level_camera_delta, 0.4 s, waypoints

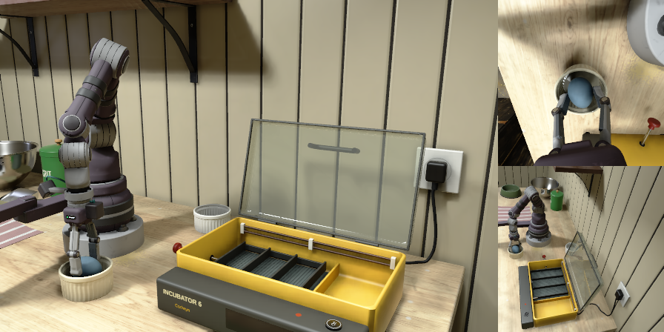R -287 346 705, 0 100 0, 24 0 97, 42. Camera 405, 0 24 97, 100 0 0

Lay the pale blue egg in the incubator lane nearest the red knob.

R500455500500500500495
